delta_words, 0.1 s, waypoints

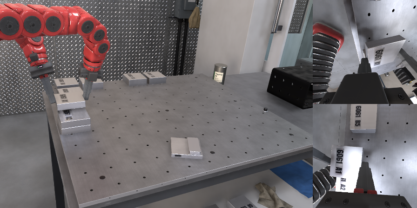R -245 441 1000, -24 96 17, 90 15 42, 0. L -358 443 952, 39 84 -37, 88 -23 41, 0. Camera 525, 3 41 91, 100 -7 0

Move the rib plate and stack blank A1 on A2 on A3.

R right 27 down 3 near 62 tipnear 5 tipleft 10 open 1 L right 35 up 3 near 58 tipnear 4 ccw 1 tipleft 8
